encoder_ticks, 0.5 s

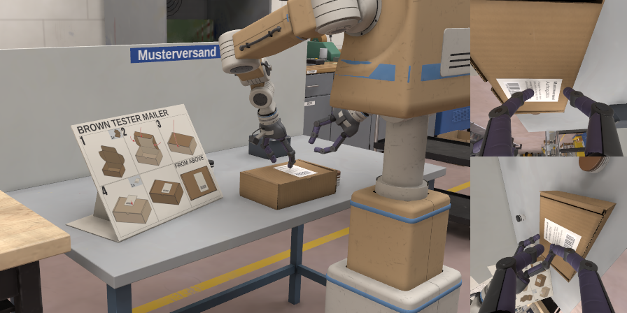R joints 67 16 -117 122 -39 -82 -24, 338 -63 157, 68 28 -68, -70 -2 -71, 13, tips 0 -15 146, 0 14 146. L joints 69 7 -97 66 -50 -3 -34, 415 2 101, 4 -42 -91, 100 3 3, 48, tips 0 33 146, 0 -32 148. Torso joints 638. Base. Camera -740 1231 548, 72 -65 -25, -67 -75 2
2815,2230,720,3437,1602,1119,1778,13,0,-15,146,0,14,146,2837,2125,939,2803,1478,2010,1664,48,0,33,146,0,-32,148,638,0,0,2048

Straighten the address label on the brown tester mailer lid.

2962,2351,587,3659,1490,1075,1982,14,0,-15,146,0,15,147,2837,2124,944,2885,1458,1972,1691,63,0,40,146,0,-39,147,638,0,0,2048
